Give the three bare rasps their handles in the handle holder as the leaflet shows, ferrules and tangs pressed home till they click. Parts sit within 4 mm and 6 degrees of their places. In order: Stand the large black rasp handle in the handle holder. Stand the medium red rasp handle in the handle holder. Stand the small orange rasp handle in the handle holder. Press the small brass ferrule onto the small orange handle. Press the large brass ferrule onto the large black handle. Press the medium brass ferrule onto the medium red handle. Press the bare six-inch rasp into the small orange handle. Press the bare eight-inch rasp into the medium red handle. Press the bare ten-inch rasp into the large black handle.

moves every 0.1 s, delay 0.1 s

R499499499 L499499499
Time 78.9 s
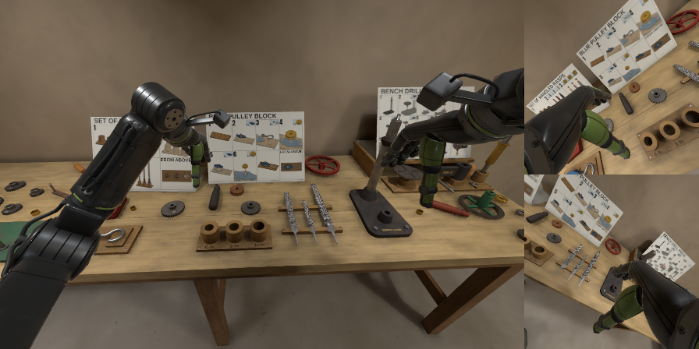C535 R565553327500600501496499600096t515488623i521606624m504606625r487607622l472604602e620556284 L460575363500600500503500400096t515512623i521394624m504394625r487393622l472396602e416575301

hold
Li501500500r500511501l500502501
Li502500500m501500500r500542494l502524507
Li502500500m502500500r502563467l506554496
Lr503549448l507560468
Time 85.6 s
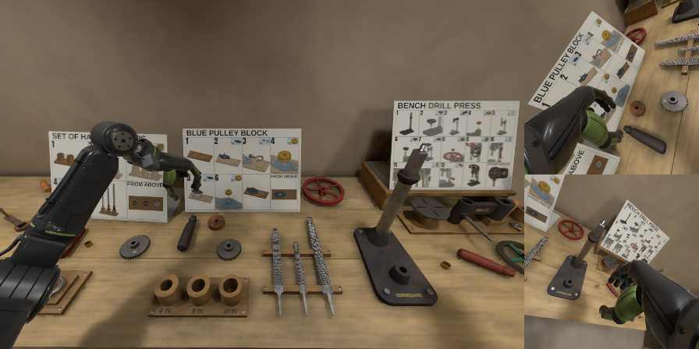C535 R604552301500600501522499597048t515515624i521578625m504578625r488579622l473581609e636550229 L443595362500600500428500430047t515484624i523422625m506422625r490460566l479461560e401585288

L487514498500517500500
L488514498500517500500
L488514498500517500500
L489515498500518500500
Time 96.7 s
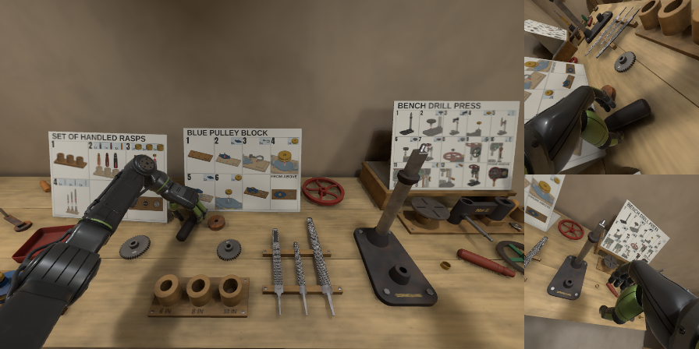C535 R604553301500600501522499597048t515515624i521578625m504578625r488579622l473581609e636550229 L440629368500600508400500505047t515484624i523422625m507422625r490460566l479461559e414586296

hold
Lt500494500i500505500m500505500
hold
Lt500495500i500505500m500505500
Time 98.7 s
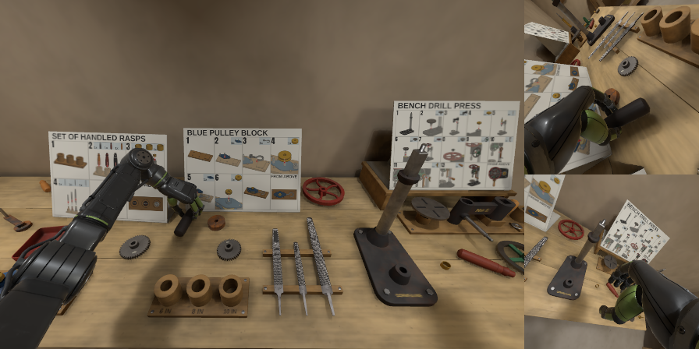C535 R604553301500600501522499597048t515515624i521578625m504578625r488579622l473581609e636550228 L440618367500600508400499505026t515475624i523434626m506433625r490460559l479460554e412583296

L500460484
L499462483r499499499l500499498
L499466484
L500472487
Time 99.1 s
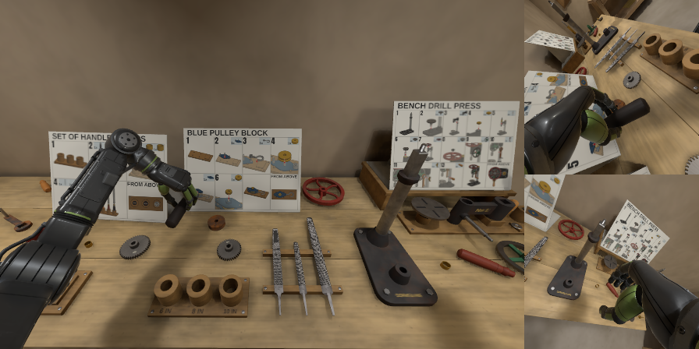C535 R604553301500600501522499597048t515515624i521578625m504578625r488579622l473581609e636550229 L440602361500600509400499505026t515475624i523434626m506433625r490458557l478459551e407581294

L500479491r500499499
L499487495
hold
hold
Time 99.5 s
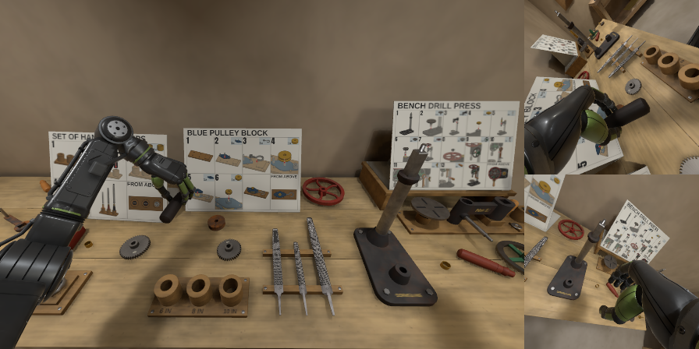C535 R604553301500600501522499597048t515515624i521578625m504578625r488579622l473581609e636550229 L440596359500600508400500505026t515475624i523434626m506433625r490458556l478458551e406580294

hold
B496498500
B486493500
B472487500
B460482500
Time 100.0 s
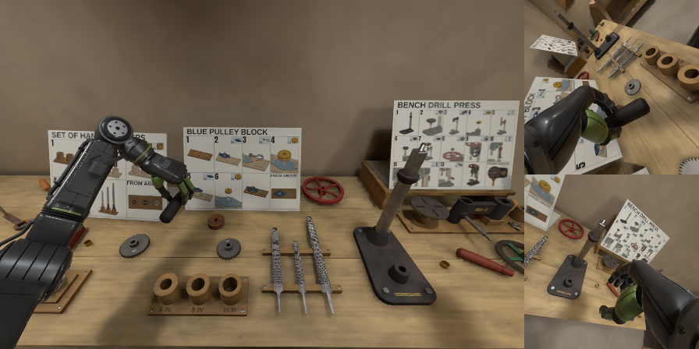C535 R604553300501600500522500597048t515515624i521578625m504578625r488579622l473581609e639550224 L441597358500600508400500505025t515475624i523434626m506434625r490458556l478458551e408580290

B452478499
L502497496 B451477499
B456480500
B466484500
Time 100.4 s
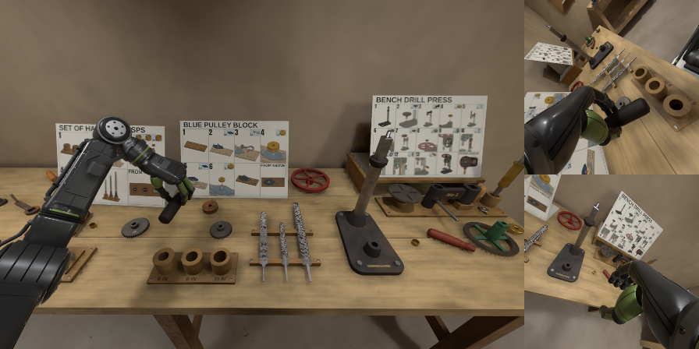C535 R604552301500600502523498597048t515515624i521578625m504578625r488579622l473581609e637550228 L440596358500600509400499505025t515475624i523434626m506434625r490458556l478458551e406580293

Lt500483495i499509497r500499500 B480490500
hold
hold
hold
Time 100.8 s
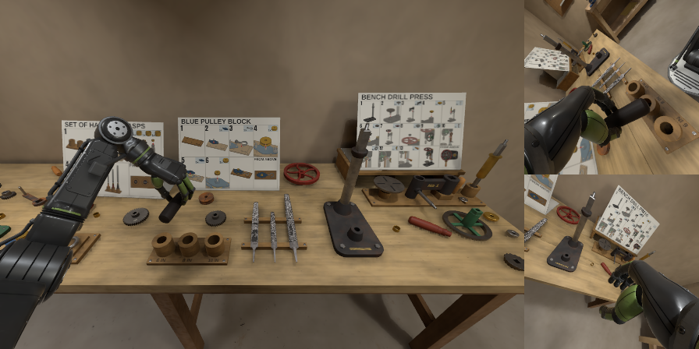C535 R604553302500600501522499597048t515515624i521578625m504578625r488579622l473581609e636551231 L440596359500600508400500505025t514475624i523434625m506434625r490457556l478458551e405580295

hold
hold
hold
hold
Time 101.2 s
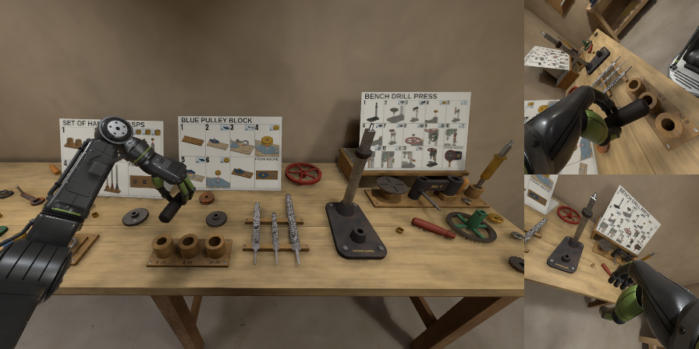C535 R604553301500600501522499597048t515515624i521578625m504578625r488579622l473581609e636550228 L440596358500600508400500505025t514475624i523434625m506434625r490457556l478458551e406580294

hold
hold
hold
L502498496504500500500
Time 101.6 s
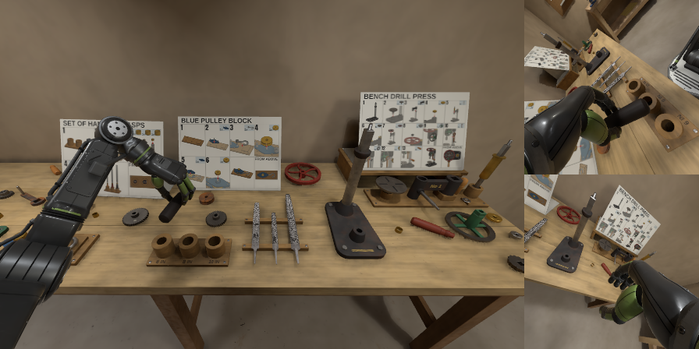C535 R604553301500600501522499597048t515515624i521578625m504578625r488579622l473581609e637550229 L440597358500600508400500505025t514475624i523434625m506434625r490457556l478458551e406580294

L505498494509500500500
L506499492512499499500
L508499491515499499500
L509498490517499499500
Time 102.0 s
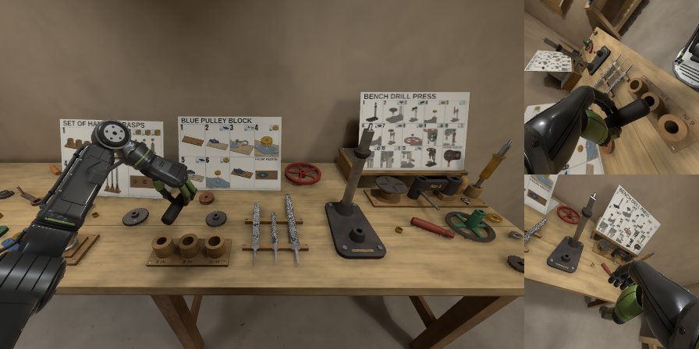C535 R604553301500600501522499597048t515515624i521578625m504578625r488579622l473581609e636550229 L443596357500598522400499504025t514475624i523434625m506434625r490457556l478458551e401586288

L510497489517499499500
L510498489517499500500
L510498490517499500500
L510498490517500499500
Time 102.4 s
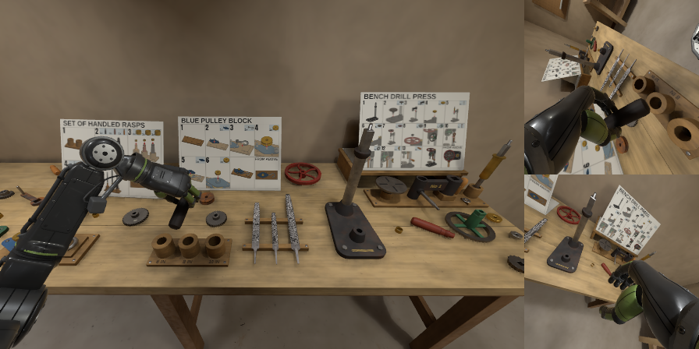C535 R604553301500600501522499597048t515515624i521578625m504578625r488579622l473581609e636550229 L448595354499588547400498502025t514475624i523434625m506434625r490457556l478458551e397593279

L510498490518500499500
L510498490518499499500
L511498490517499499500
L510498491517499499500
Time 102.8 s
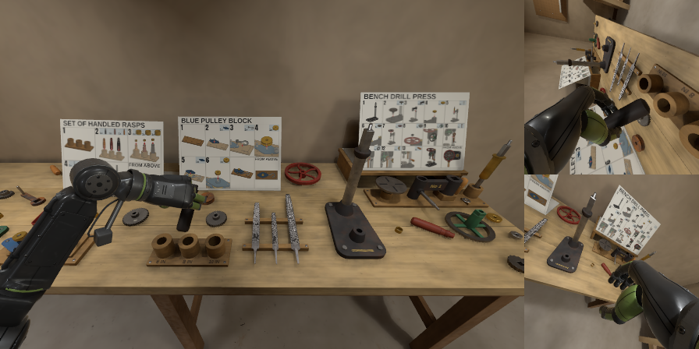C535 R604553301500600501522499597048t515515624i521578625m504578625r488579622l473581609e637550229 L453594350499571571400498500025t514475624i523434625m506434625r490457556l478458551e394600270

L510499491517500500500
L510499491518500500500
L510499491518499499500
L510500491517499499500
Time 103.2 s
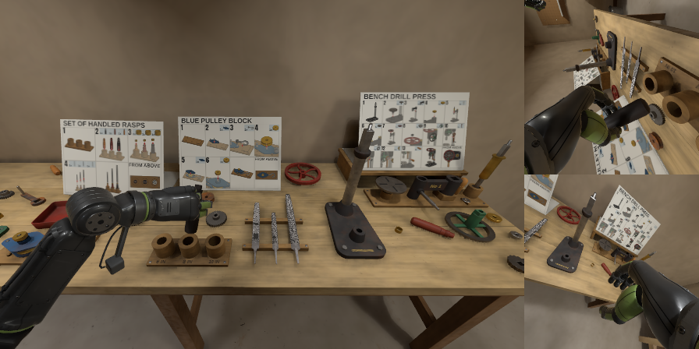C535 R604553301500600501522499597048t515515624i521578625m504578625r488579622l473581609e636550229 L458593347498549587400498499025t514475624i523434625m506434625r490457556l478458551e393606260

L511501492517499500500
L511502492518499500500
L510503492518500499500e512521474
L510504492517500499500e514521473
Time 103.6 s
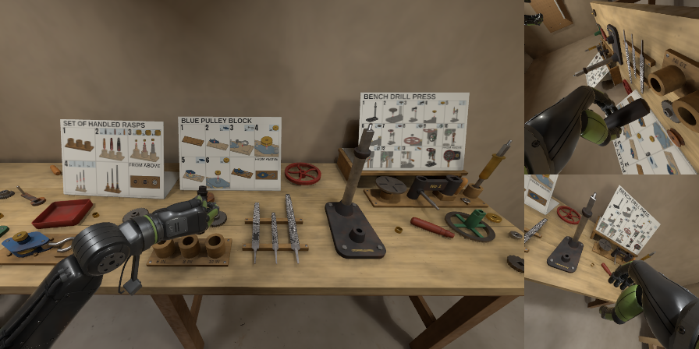C535 R604553301500600501522499597048t515515624i521578625m504578625r488579622l473581609e636550229 L462593344497528596400498497025t514475624i523434625m506433625r490457556l478458551e397615250

L509506493517499500500
L507508495517499500500
L505510497515499500500
L503510498512500500500
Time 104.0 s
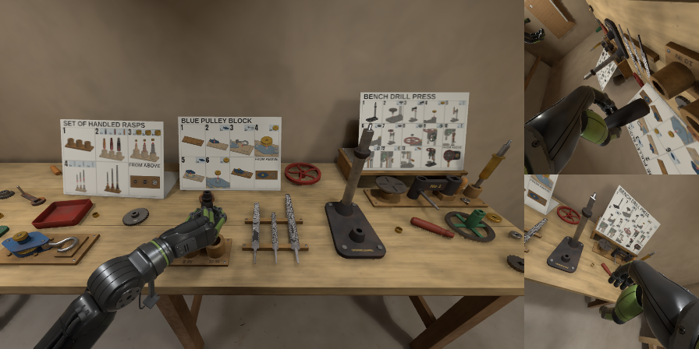C535 R604553301500600501522499597048t515515624i521578625m504578625r488579622l473581609e636550229 L466595342496503600400499496025t514475624i523434625m506434625r490457556l478458551e403621239

L502508498509500500500
L500504499506500500500
hold
hold
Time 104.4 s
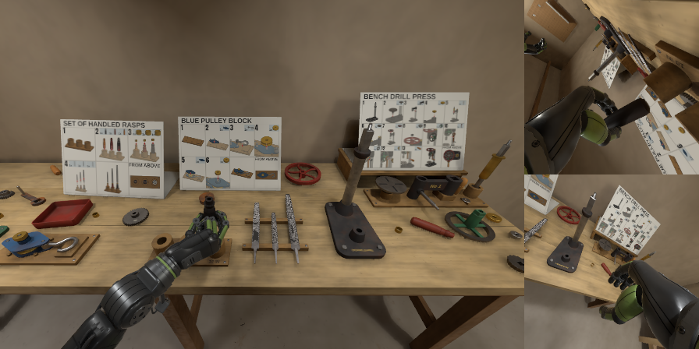C535 R604553301500600501522499597048t515515624i521578625m504578625r488579622l473581609e636550229 L467597341496491599400500496025t514475624i523434625m506434625r490457556l478458551e403622235

hold
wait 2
Lt502483496
L499500501
hold
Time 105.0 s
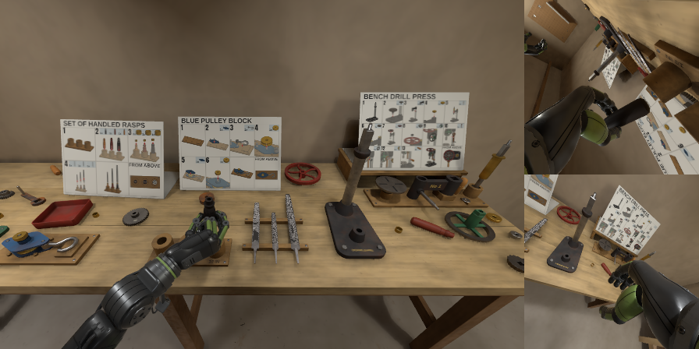C535 R604553301500600501522499597048t515515624i521578625m504578625r488579622l473581609e636550229 L467597342496491599400500496025t515475624i523434625m506434625r490457556l478458551e403622235

hold
hold
L500504498500500495500
L500509496499500492500
L500514495499500492500
